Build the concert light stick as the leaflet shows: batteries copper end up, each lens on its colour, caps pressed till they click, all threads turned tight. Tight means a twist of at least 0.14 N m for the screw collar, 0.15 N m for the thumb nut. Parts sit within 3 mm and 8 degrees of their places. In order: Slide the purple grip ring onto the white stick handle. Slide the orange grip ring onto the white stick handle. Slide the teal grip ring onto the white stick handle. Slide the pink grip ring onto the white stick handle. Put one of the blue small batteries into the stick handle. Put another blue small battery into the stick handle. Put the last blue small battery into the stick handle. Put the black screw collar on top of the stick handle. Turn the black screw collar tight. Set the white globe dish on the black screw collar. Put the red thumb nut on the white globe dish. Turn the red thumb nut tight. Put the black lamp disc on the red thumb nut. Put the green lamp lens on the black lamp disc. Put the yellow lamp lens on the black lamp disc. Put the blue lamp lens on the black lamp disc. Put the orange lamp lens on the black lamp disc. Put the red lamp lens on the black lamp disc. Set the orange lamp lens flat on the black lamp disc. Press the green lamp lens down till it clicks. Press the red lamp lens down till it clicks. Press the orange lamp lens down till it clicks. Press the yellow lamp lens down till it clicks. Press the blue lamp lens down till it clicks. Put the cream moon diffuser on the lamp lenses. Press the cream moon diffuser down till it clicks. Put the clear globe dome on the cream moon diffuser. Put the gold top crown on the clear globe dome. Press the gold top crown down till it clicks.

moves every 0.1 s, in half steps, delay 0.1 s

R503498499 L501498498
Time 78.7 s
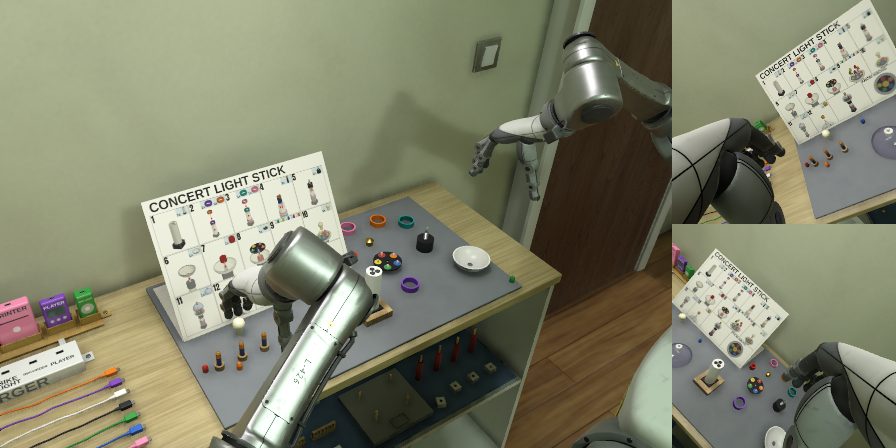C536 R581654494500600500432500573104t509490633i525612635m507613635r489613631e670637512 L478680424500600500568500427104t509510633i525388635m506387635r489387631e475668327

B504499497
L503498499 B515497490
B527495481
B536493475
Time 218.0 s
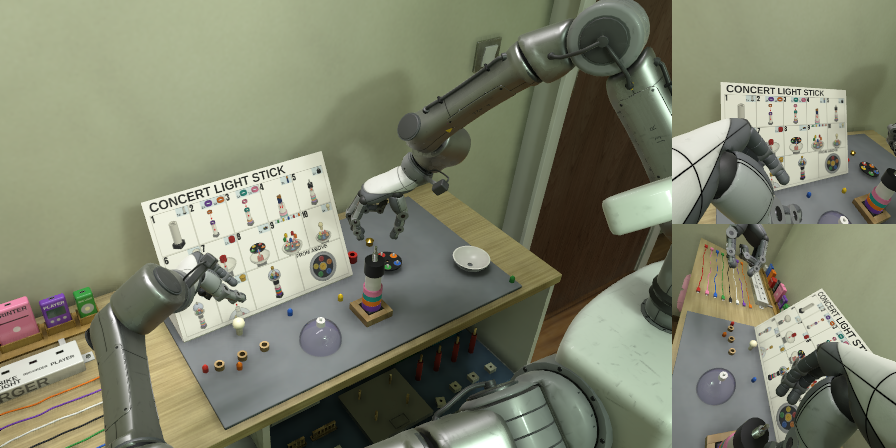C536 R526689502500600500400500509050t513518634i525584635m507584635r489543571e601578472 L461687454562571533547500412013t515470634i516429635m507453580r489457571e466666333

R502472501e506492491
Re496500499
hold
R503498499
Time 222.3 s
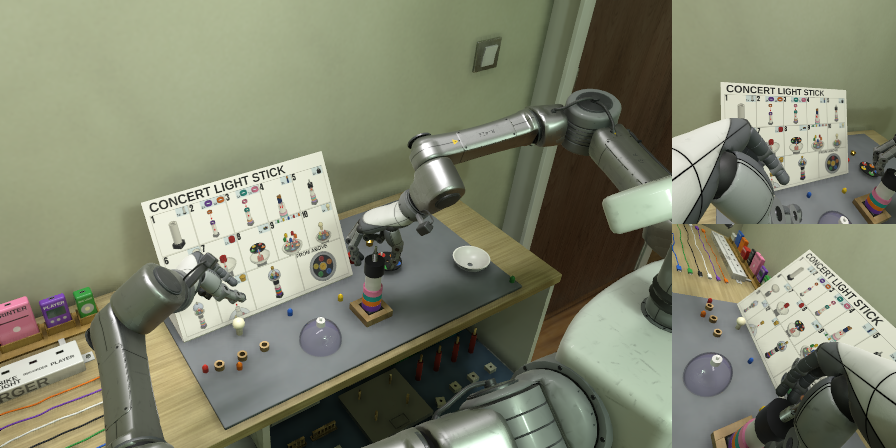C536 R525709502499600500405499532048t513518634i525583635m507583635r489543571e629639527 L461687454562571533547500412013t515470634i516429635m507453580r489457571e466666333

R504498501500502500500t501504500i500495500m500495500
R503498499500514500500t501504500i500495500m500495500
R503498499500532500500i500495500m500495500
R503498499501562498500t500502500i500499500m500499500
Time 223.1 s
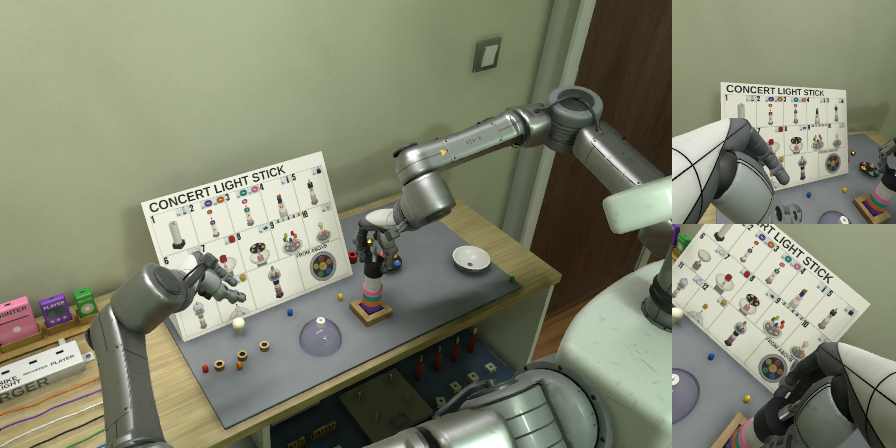C536 R525709502499600499443501582036t514524634i526576635m507576635r489544570e615636522 L461687454562571533547500412013t515470634i516429635m507453580r489457571e466666333

R502498501503604499500t501516497i499491499r500500497
R503500499501604498500t501516497r500500497e412494445
R503500497499606497500t501517496i499492498r500501497e413466433
R503500499501606496500t501517496r500501497e421458428
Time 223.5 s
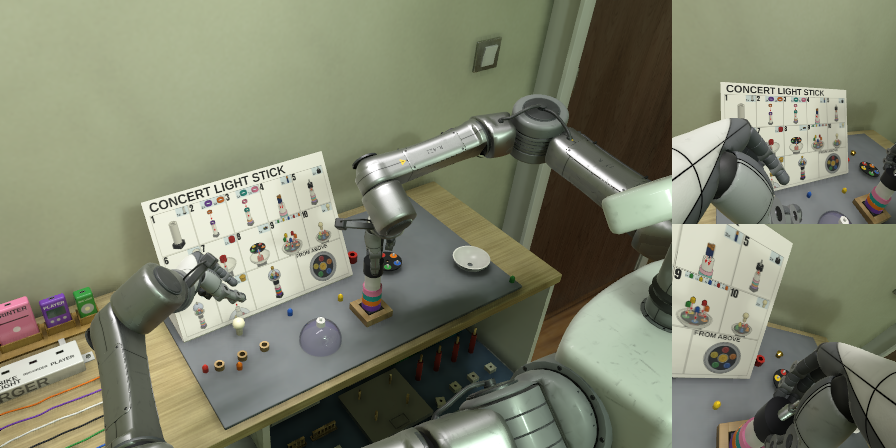C536 R525709502499600499518501598035t514524634i526576636m507575635r489544566e597636513 L461687454562571533547500412013t515470634i516429635m507453580r489457571e466666333

R502500501501606498500t501517496r500501497e429470431
R502498501500606500500t501517496r500501497e443488443
R503498503500604500500t501517496e457514461
R503498503500604500500t501517496r500501499e468532477
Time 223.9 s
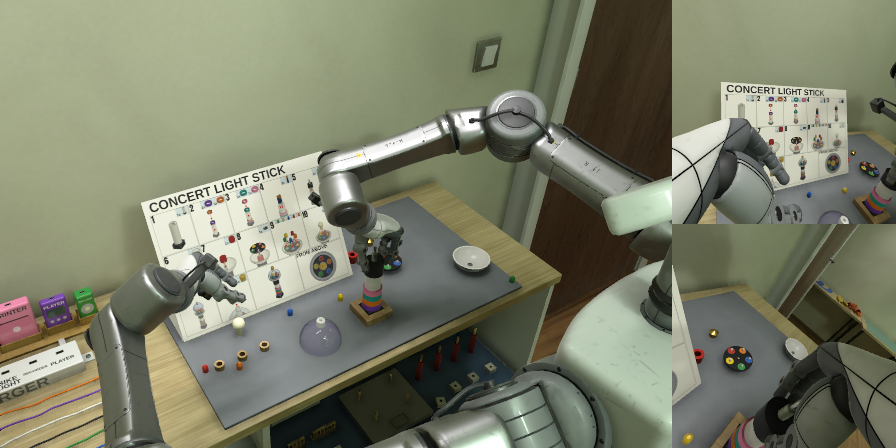C536 R526709502500600500583500556035t514524634i526576635m507575635r489545562e583629499 L461687454562571533547500412013t515470634i516429635m507453580r489457571e466666333

R504498501499604502500t501517496r500501499
R503500499499604502500t501517496
R504500500497606501500t501517496
R504500500497606501500t501517496
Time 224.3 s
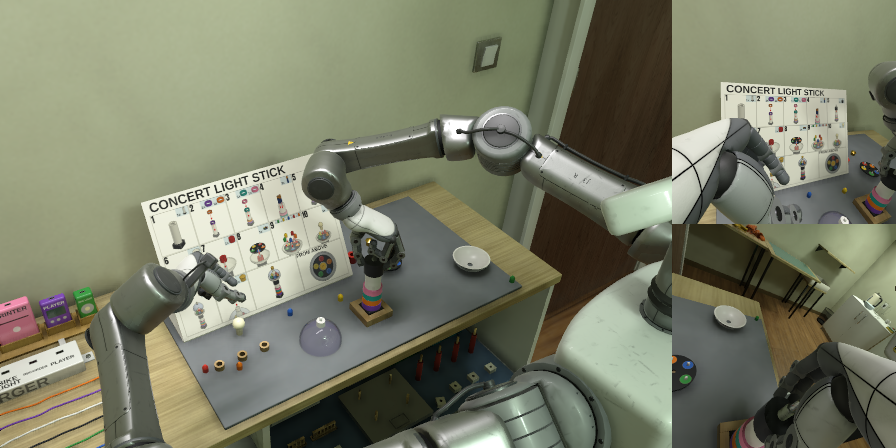C536 R525709502500600501598500482035t514524634i526576635m507575635r489546560e580637499 L461687454562571533547500412013t515470634i516429635m507453580r489457571e466666333

R504500500499604502500t501517496
R504500500499606502500t501517496e557514551
R506500500497606501500t501517496
R506498502499604502500t501517496e584508559
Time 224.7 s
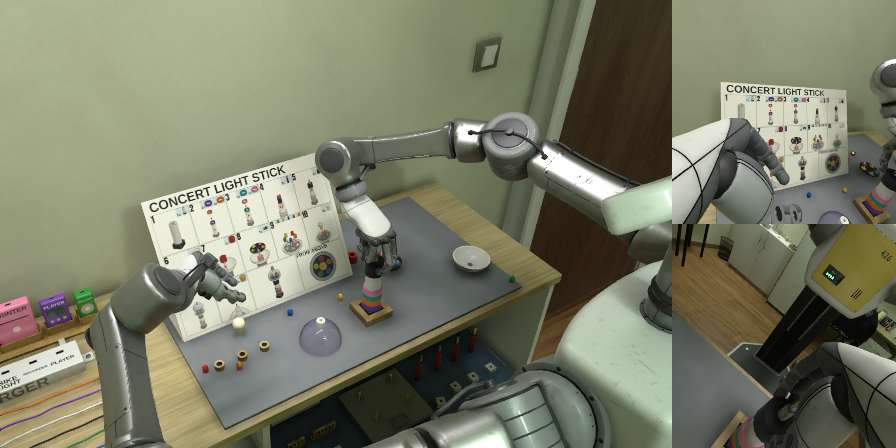C536 R526710502500600501557501418035t514524634i526576635m507575635r489546560e589643509 L461687454562571533547500412013t515470634i516429635m507453580r489457571e466666333

R504500501499606504500t501517496
R504500500499608504500t502517496
R504498500499606504500t502517496
R503498499499606504500t502517496
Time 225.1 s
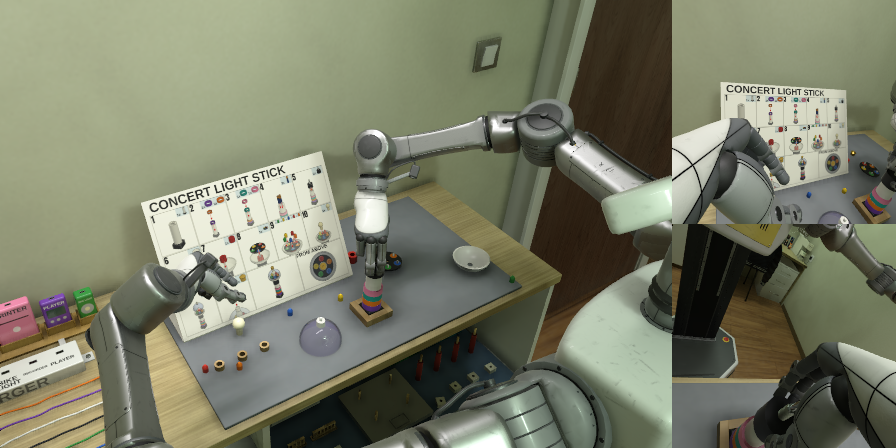C536 R526710502501600501482501402035t514524634i526576635m507575635r489546560e609641521 L461687454562571533547500412013t515470634i516429635m507453580r489457571e466666333

R503498499499598504500t502517496
R504498500499562504500t502517496
Rt502517496
R502498501499504502500t502517496
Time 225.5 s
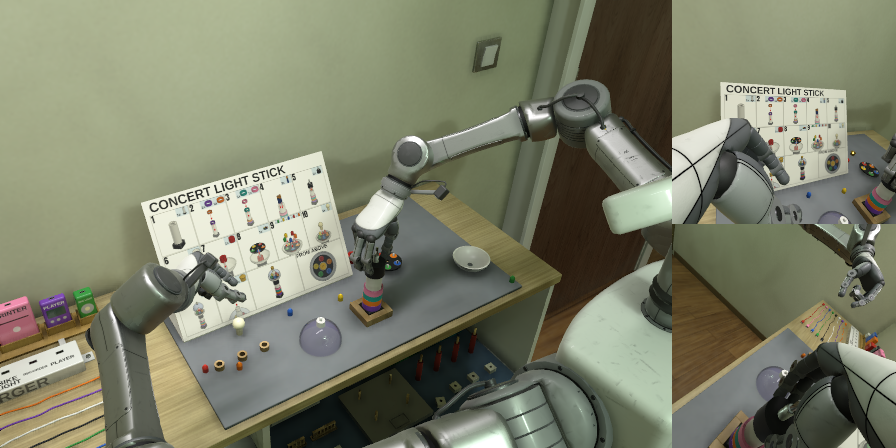C536 R526710502500600500426500433035t514524634i526576635m507575635r489546560e624634525 L461687454562571533547500412013t515470634i516429635m507453580r489457571e466666333

Rt502517496
Rt502517496
Rt502517496
Rt501510498i499495499m500495498
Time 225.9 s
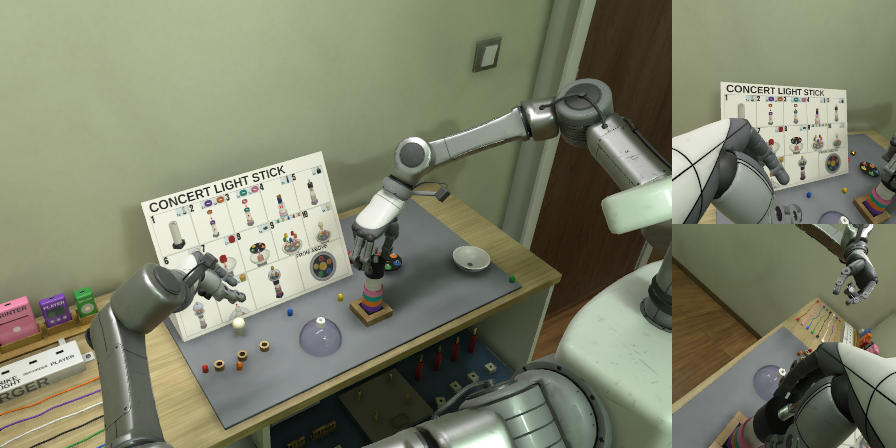C536 R526710502500600500425500434035t514524634i526576635m507575635r489546560e625634525 L461687454562571533547500412013t515470634i516429635m507453580r489457571e466666333

R503498499500498500500t500502500i500499500m500499500
Rt500499500i500501500m500501500
R503498499500498500500
R504498500500496500500i500501500m500501500
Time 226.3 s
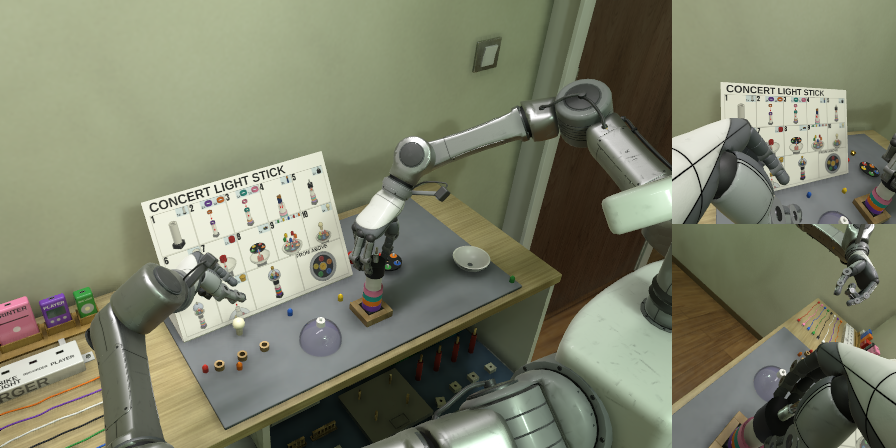C536 R526710502500600500426500433038t514522634i526577635m507577636r489546560e624634525 L461687454562571533547500412013t515470634i516429635m507453580r489457571e466666333

R504498500500496500500t500499500i500501500m500501500
R502498501500480500500t499496500i500504500m500504500
R502498501502436501500t499494500i500506500m500508500r500498504e452532491
R502500501502400501500t499497500m500506500r500499506
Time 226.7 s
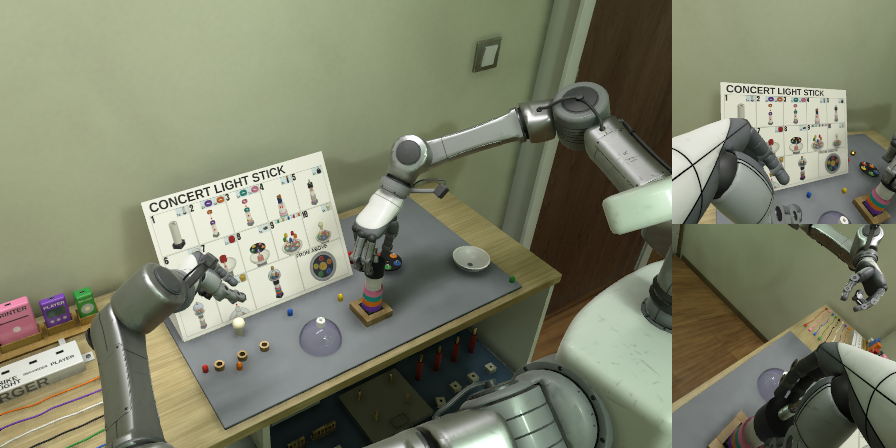C536 R526710502500600500435500424044t514520634i526580635m507580636r489546560e623635525 L461687454562571533547500412013t515470634i516429635m507453580r489457571e466666333

R500500500500386500500m500502500r500499507
R501500498501384498500r500499506
R503496497501384498500i499500500r500499505
R503496499501384498500r500499503
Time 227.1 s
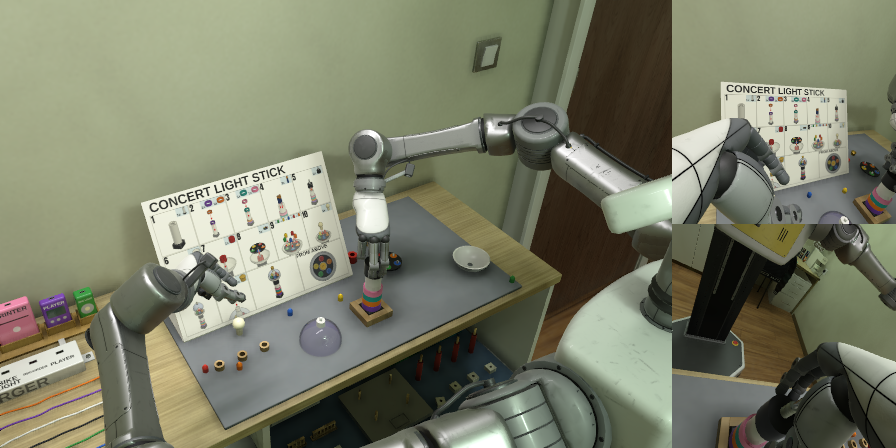C536 R526710503499600500514500401050t513518634i526584635m507584636r489544569e604643519 L461687454562571533547500412013t515470634i516429635m507453580r489457571e466666333

R503496499503384499500
R503498497503384497500
R501496498503386497500
R501498498503384499500e451462446
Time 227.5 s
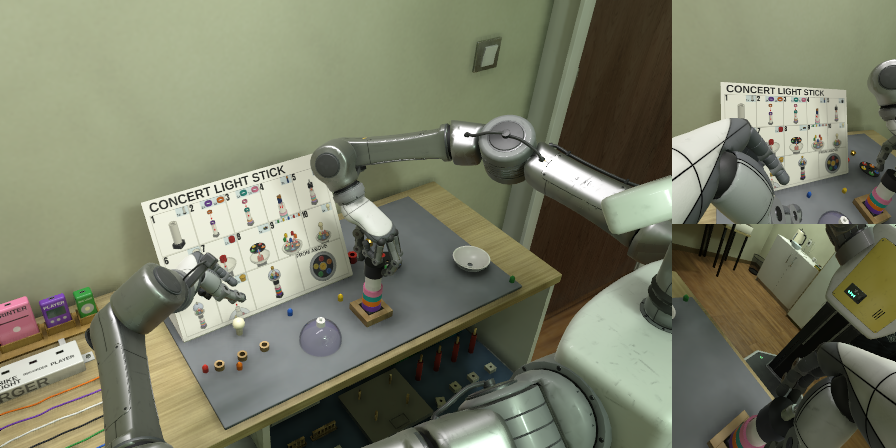C536 R526710502499600499585500447049t513518634i525584635m507584636r489543571e585644505 L461687454562571533547500412013t515470634i516429635m507453580r489457571e466666333

R503498499504384500500
R504496500504384500500
R503496499503384499500
R503496499503384499500
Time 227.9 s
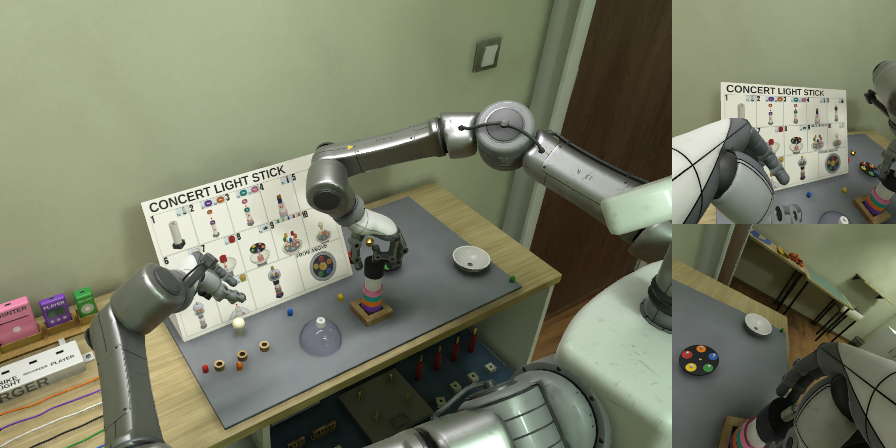C536 R525710502499600499595501530049t513518634i525584635m507584636r489543571e580633498 L461687454562571533547500412013t515470634i516429635m507453580r489457571e466666333

R503496499502384501500
R503496499502386501500
R503496499500386500500e547448517
R503496499500386500500
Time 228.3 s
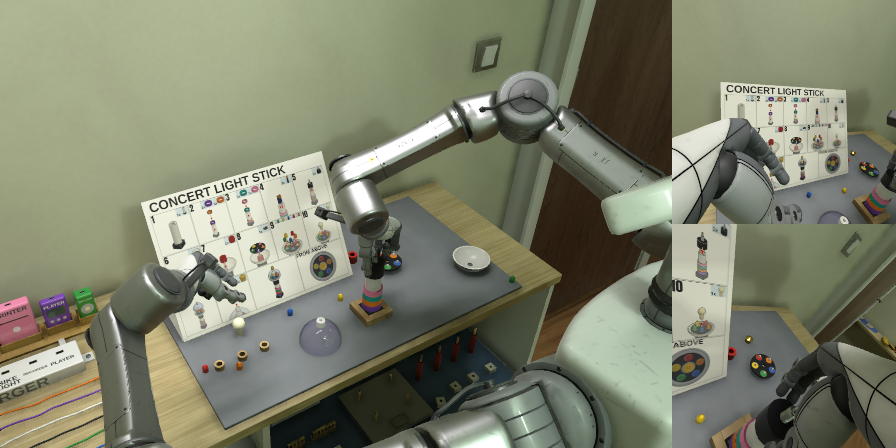C536 R525710502500600500538500593049t513518634i525584635m507584636r489543571e587620499 L461687454562571533547500412013t515470634i516429635m507453580r489457571e466666333

R505496498500386500500
R505498498499386502500
R504498500499386502500e587494552
R504498500499390502500
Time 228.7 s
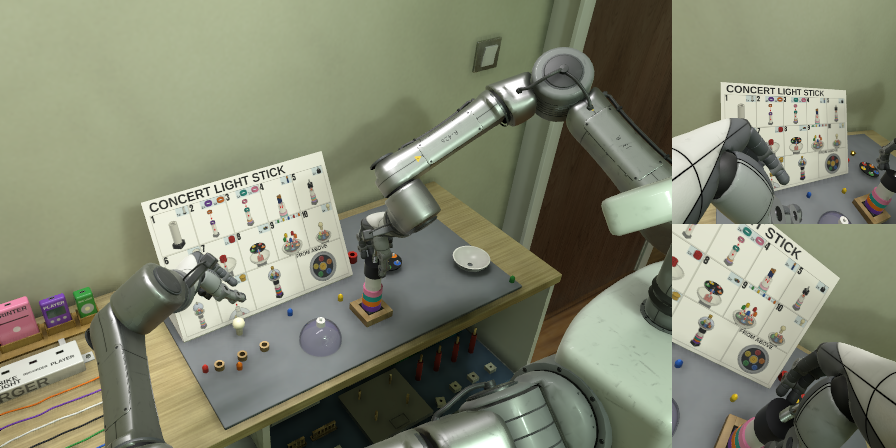C536 R525710502501600500453500589049t513518634i525584635m507584636r489543571e602612507 L461687454562571533547500412013t515470634i516429635m507453580r489457571e466666333

R504498500497402501500
R504500500497410501500e563520536
R502498501499438504500
R501496503499476504500
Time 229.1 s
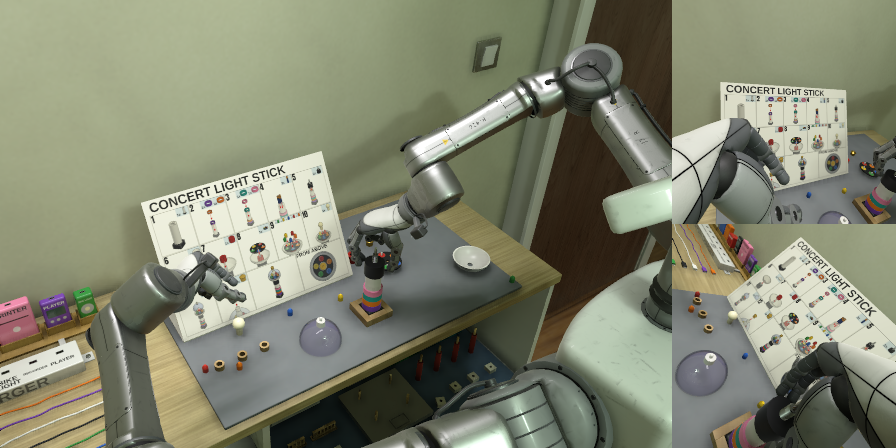C536 R526710502501600501407500536049t513518634i525584635m507584636r489543571e618613516 L461687454562571533547500412013t515470634i516429635m507453580r489457571e466666333

hold
hold
R503500499t500501500m500499500
Rt501504500i500496500m500495500
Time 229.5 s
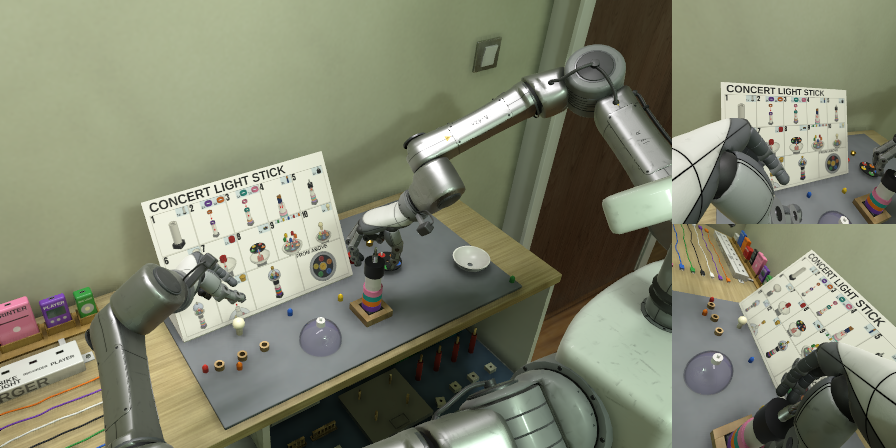C536 R525710502500600500405500531049t513518634i525584635m507584636r489543571e621614517 L461687454562571533547500412013t515470634i516429635m507453580r489457571e466666333

Rt501505500i500495500m500494500
Rt501505500i500495500m500494500
R503498499498512499500t501504500i500495500m500494500e486496492
R503498497498532499500t500501500i500496500m500494500
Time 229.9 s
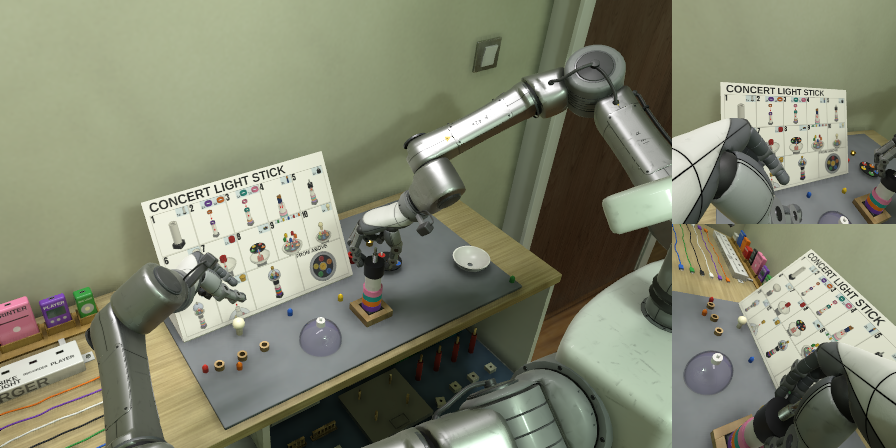C536 R526710502500600500405500532039t514522634i525578635m507577636r489543571e621614517 L461687454562571533547500412013t515470634i516429635m507453580r489457571e466666333

R503498497500562500500t500499500i500496500m500499499
R503500499500590500500t500505499i500499500m500498499
R500500500502604501500t501513498i500498499m499495498r500500498e412488450
R500498500503606499500t502519496i499495499m499492498r500500497
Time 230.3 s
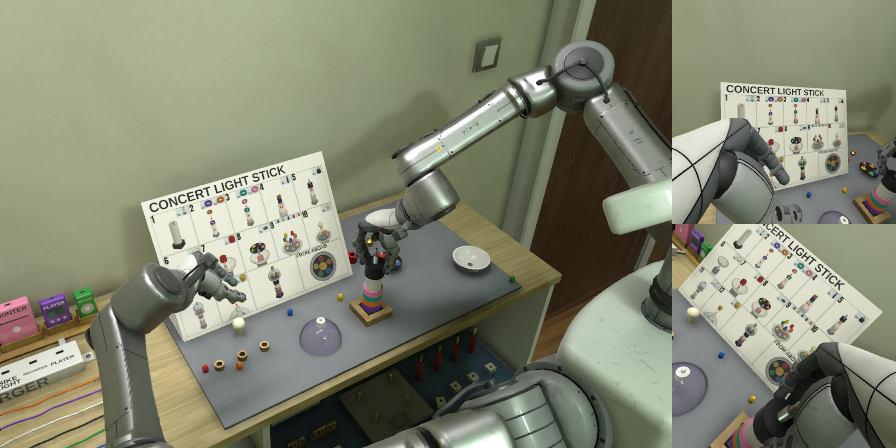C536 R526710502499600498434501575037t514522634i525576635m507575635r489543571e612610512 L461687454562571533547500412013t515470634i516429635m507453580r489457571e466666333

R500498500501604498500t501518496i499493498m499491497r500500497
R502498501501606498500t501517496i499491498m500490497r500500497
R504498500501606498500t501517496r500500497
R504500500501606498500t501517496r500500497
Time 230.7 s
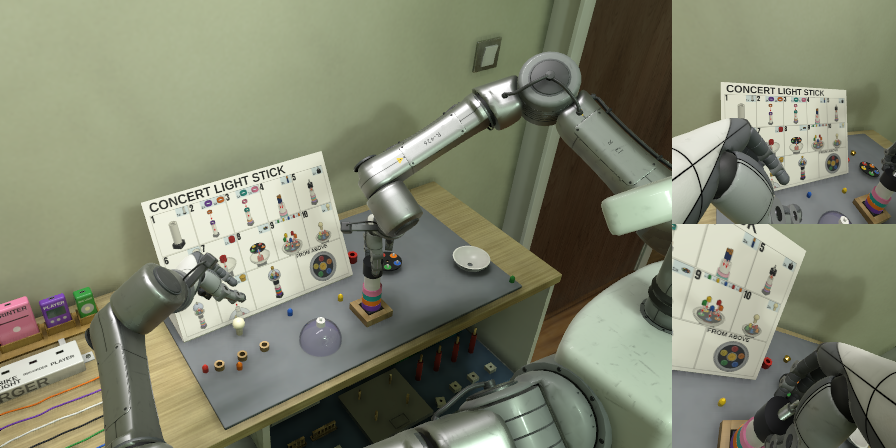C536 R525710502499600499507501600035t514524634i525576635m507575635r489543567e595612502 L461687454562571533547500412013t515470634i516429635m507453580r489457571e466666333

R503500499501606498500t501517496r500501497e439548469
R503498499501606498500t501517496r500501497
R503498499501604498500t501517496r500501497
R504500501500604500500t501517496r500501498
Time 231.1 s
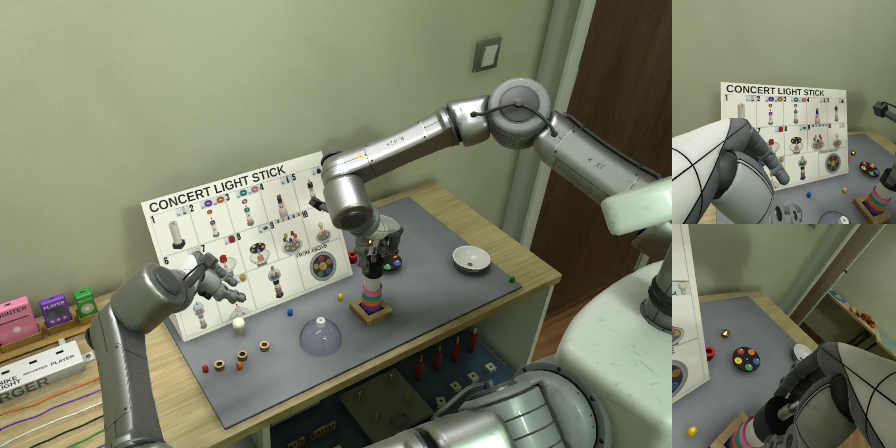C536 R525710502500600500576500565035t514524634i526576635m507575635r489544563e583621496 L461687454562571533547500412013t515470634i516429635m507453580r489457571e466666333

R504500501500604500500t501517496r500501498
R504500500498604499500t501517496r500501499
R504500500499604502500t501517496r500501499
R506500500499604502500t501517496
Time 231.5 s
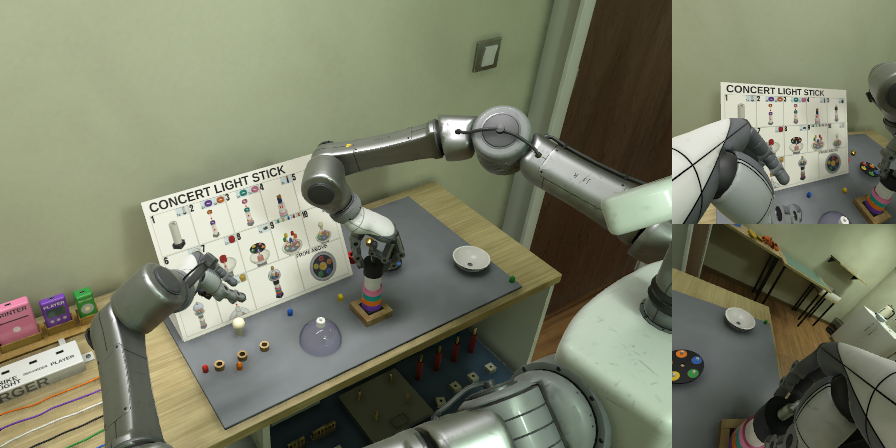C536 R525710502500600500600500492035t514524634i526576635m507575635r489546561e579635497 L461687454562571533547500412013t515470634i516429635m507453580r489457571e466666333

R506498500499604502500t501517496
R506498500499604502500t501517496e541528544
R504500500499604502500t501517496
R504500500499604502500t501517496
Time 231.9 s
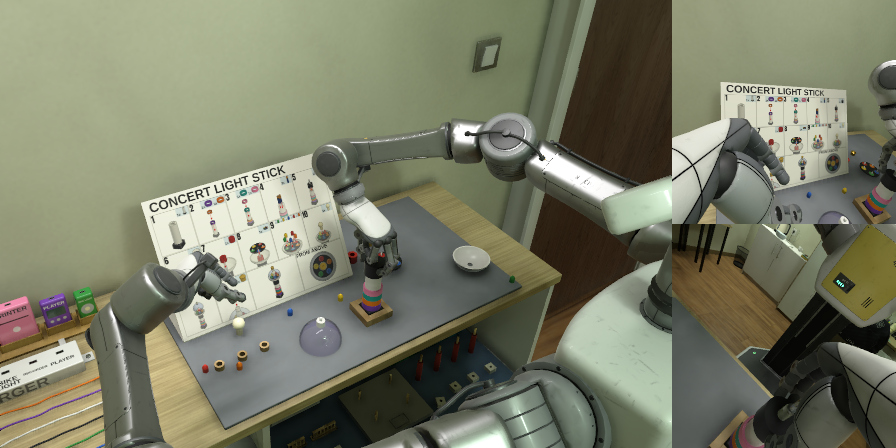C536 R526710502500600501564500424035t514524634i526576635m507575635r489546560e586642506 L461687454562571533547500412013t515470634i516429635m507453580r489457571e466666333

R504498500499604502500t501517496
R506498500499604504500t501517496e592490556
R504498500499604504500t501517496
R504498500499606504500t500517496
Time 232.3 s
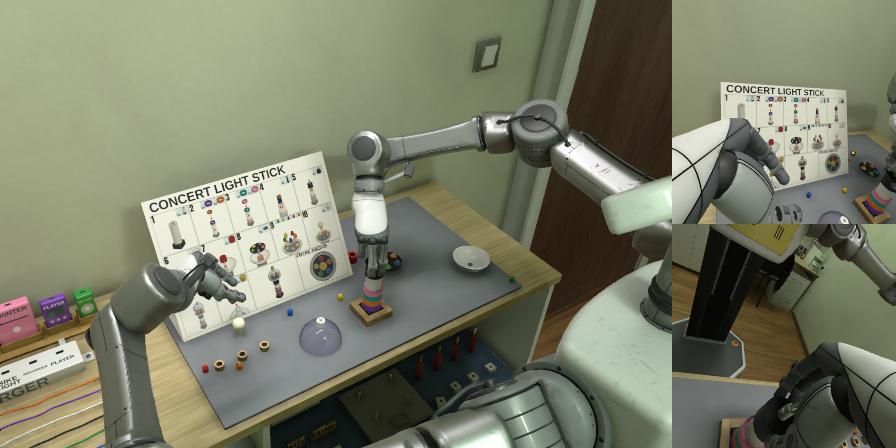C536 R526710502501600501492501400035t514524634i526576635m507575635r489546560e603641518 L461687454562571533547500412013t515470634i516429635m507453580r489457571e466666333

R505498498499606504500t500517496e590458527
R505498498500598504500t500517496
R503498497501560503500t500517496
R503498497499520502500t500517496
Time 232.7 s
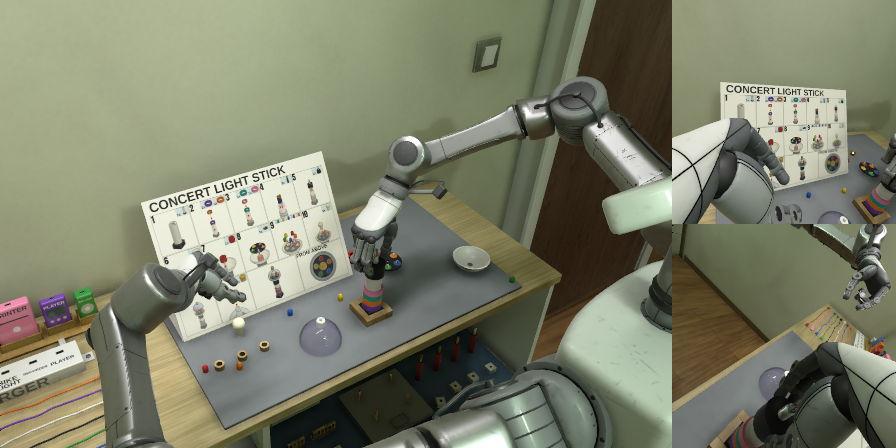C536 R526710502501600500427500431035t514524634i526576635m507575635r489546560e621632524 L461687454562571533547500412013t515470634i516429635m507453580r489457571e466666333

R503498499t500517496
R502498501501500503500t500517496
Rt500517496
Rt500517496
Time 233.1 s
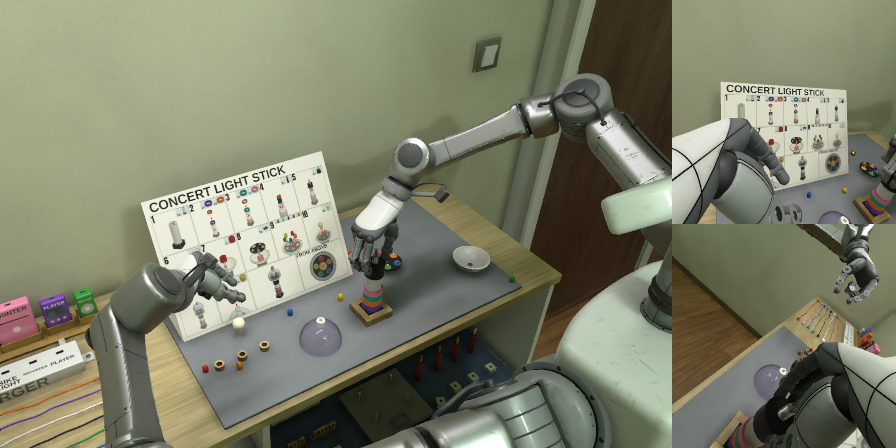C536 R526710502500600500425500434035t514524634i526576635m507575635r489546560e623631524 L461687454562571533547500412013t515470634i516429635m507453580r489457571e466666333

Rt500513497i499494499m500493498
Rt500504499i500498499m500497499
R503498499500498500500t500499500i500501500m500501500
R504498500500496500500
R504498500500496500500i500501500m500501500
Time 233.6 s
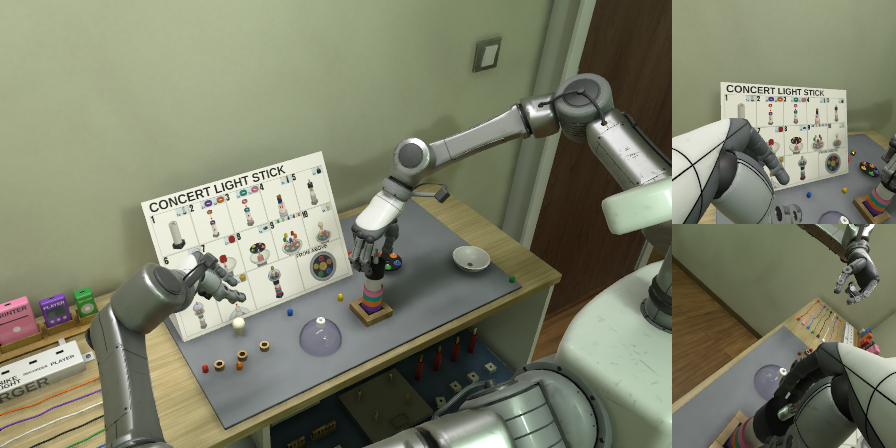C536 R526710502500600500425500434037t514523634i526577635m507576636r489546560e623631524 L461687454562571533547500412013t515470634i516429635m507453580r489457571e466666333

R503498499500496500500t500499500i500501500m500501500
R503498499500488500500t500497500i500503500m500503500
R503498499500450500500t499494500i500506500m500508500r500499503
R504500500500408500500t499496500i500505500m500506499r500498506
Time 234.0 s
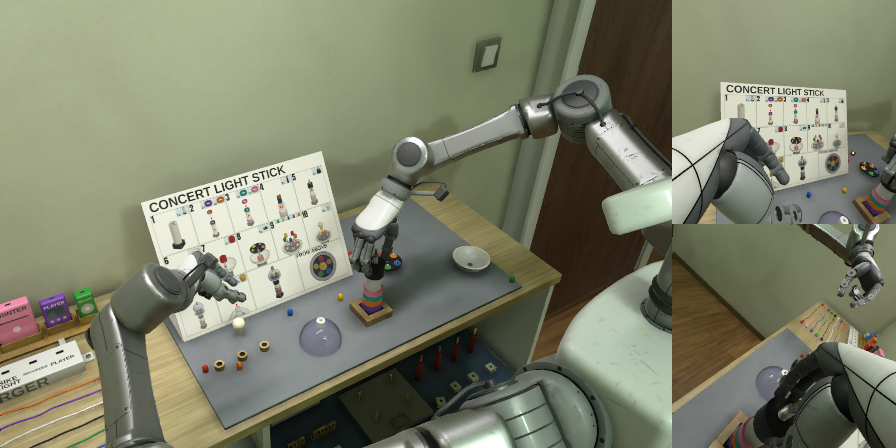C536 R526710502500600500429500430041t514521634i526579635m507578636r489546560e622632524 L461687454562571533547500412013t515470634i516429635m507453580r489457571e466666333

R502500501500390500500r500497507
R500500500500386500500r500499506
R501498498500384500500r500500505
R503498497501382498500t500501500
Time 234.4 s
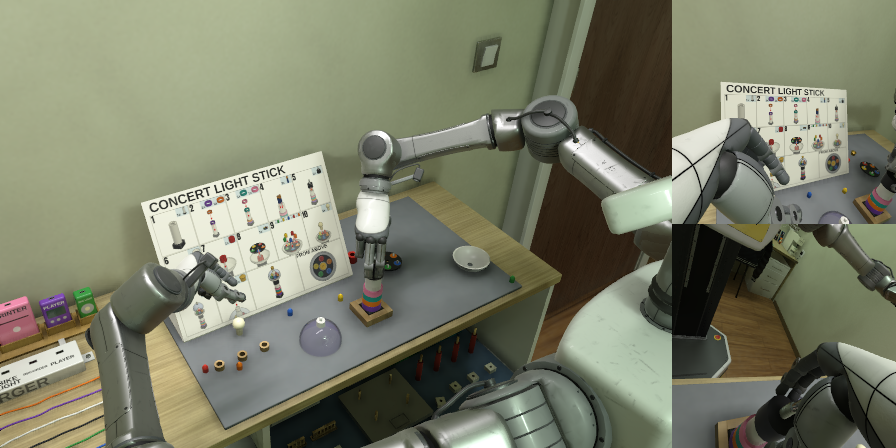C536 R526711502499600500496500400050t513517634i526584635m507584635r489543568e606641519 L461687454562571533547500412013t515470634i516429635m507453580r489457571e466666333

R503496499503384499500r500500502
R503496499503384499500
R503498499503384499500
R503496499503384499500e446464442
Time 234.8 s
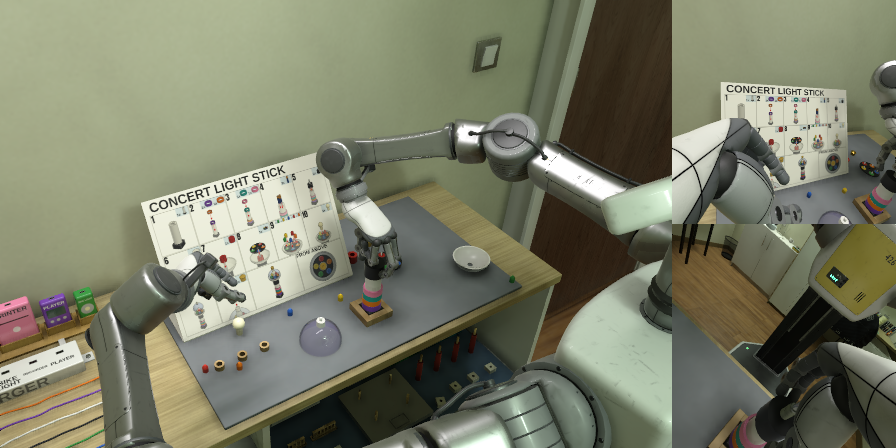C536 R526711502499600499574500433050t513518634i526584635m507584635r489544571e586643506 L461687454562571533547500412013t515470634i516429635m507453580r489457571e466666333

R503496497503384499500
R503496499504384500500
R503496499504384500500
R502496501503384499500
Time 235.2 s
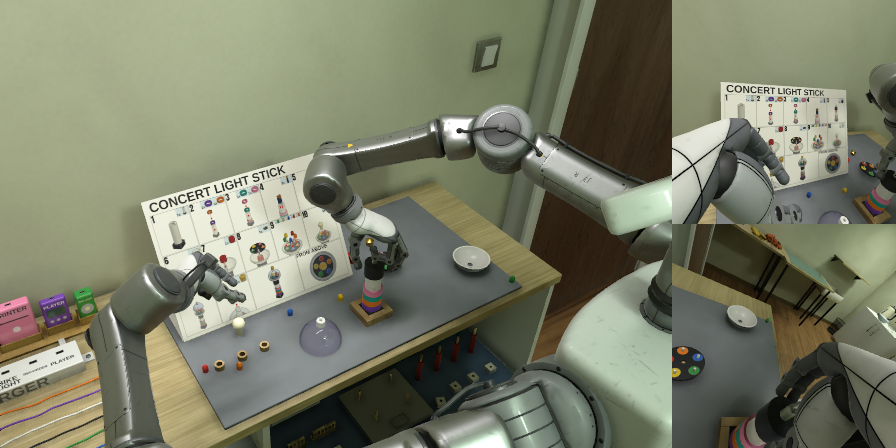C536 R525711502499600499599501514050t513518634i526584635m507584635r489544571e580633497 L461687454562571533547500412013t515470634i516429635m507453580r489457571e466666333

R503496499502384501500
R503496499502384501500
R503496499502384501500e544444513
R503498499500386500500
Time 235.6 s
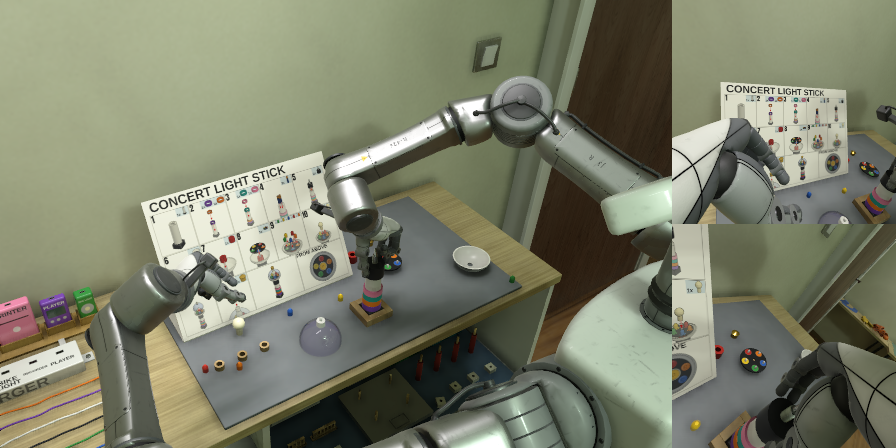C536 R525710502500600500553500585050t513518634i526584635m507584635r489544571e586619498 L461687454562571533547500412013t515470634i516429635m507453580r489457571e466666333

R505498498500386500500
R505498498499386502500
R505498498499386502500e583488550
R504498500499388502500
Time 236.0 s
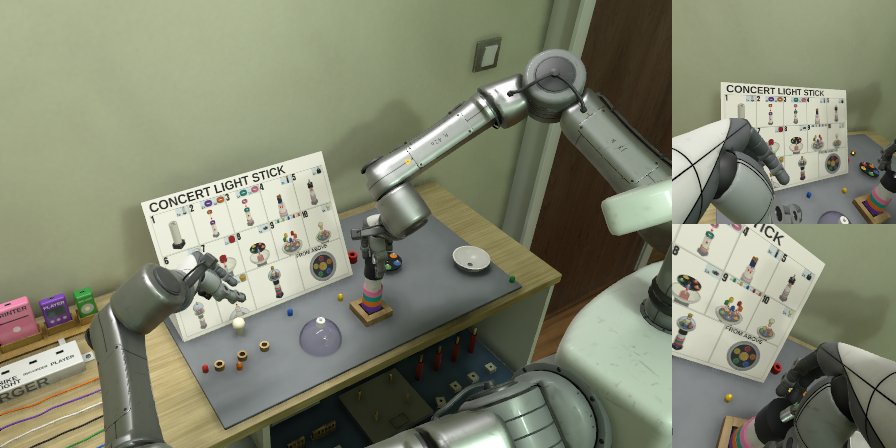C536 R525711502501600500469500595050t513518634i526584635m507584635r489544571e600611505 L461687454562571533547500412013t515470634i516429635m507453580r489457571e466666333

R504498500499398502500
R504498500497406501500e569518538
R504498501497428503500e546514525
R501496503499464504500
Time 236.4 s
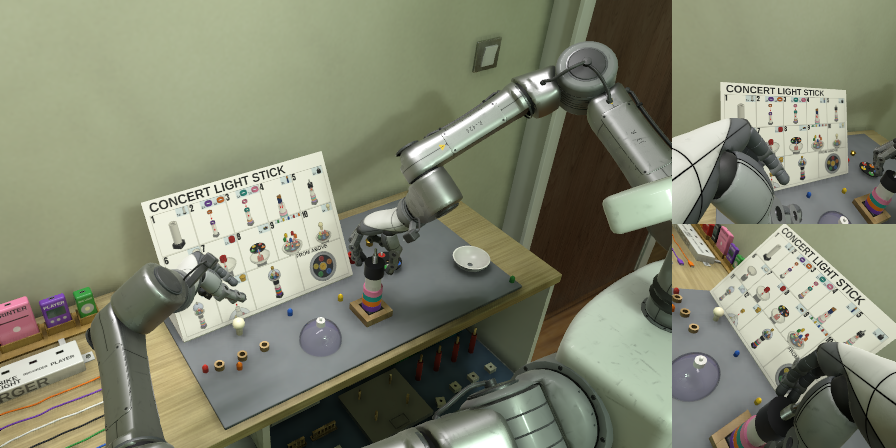C536 R526711501502600501411501545050t513518634i526584635m507584635r489544571e616612514 L461687454562571533547500412013t515470634i516429635m507453580r489457571e466666333

hold
hold
hold
R504498501497502501500t500503500i500497500m500498500
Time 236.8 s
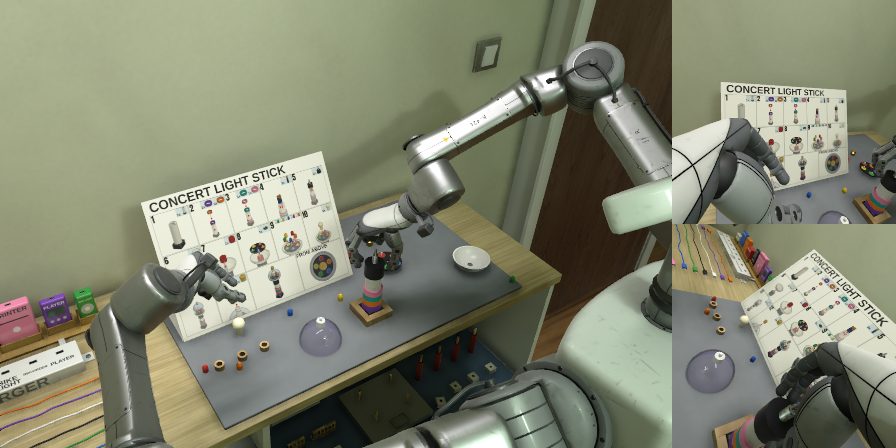C536 R526710501500600501405500530050t513518634i526584635m507584635r489544571e619612516 L461687454562571533547500412013t515470634i516429635m507453580r489457571e466666333

Rt501505500i500496500m500496500
Ri500496500
R503498499500502500500t501504500i500496500m500496500
R503498499500514500500t501504500i500496500m500496500
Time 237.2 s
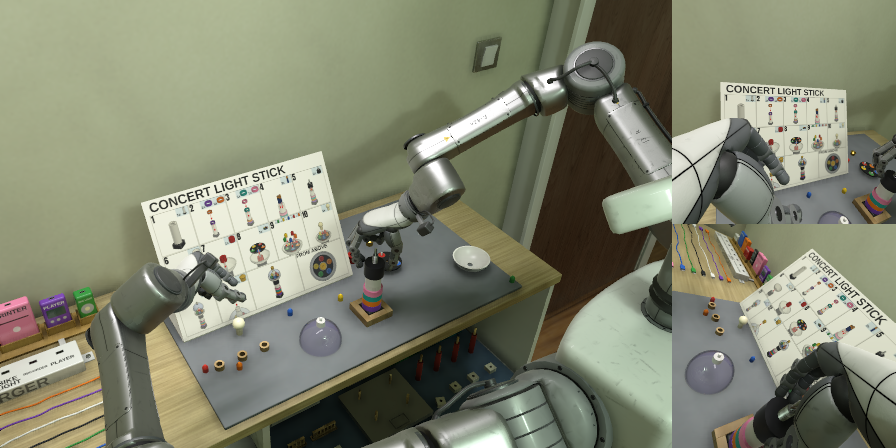C536 R526710502500600499405500531042t514522634i526580635m507581635r489544571e620612516 L461687454562571533547500412013t515470634i516429635m507453580r489457571e466666333

R503500499500530500500i500496500m500496500
R503500499500562500500t500499500i500501500m500496500
R501498498500590500500t500501500i499500500m500501500
R499498497501602498500t501508499i499497500m500499500r500500499e416490451
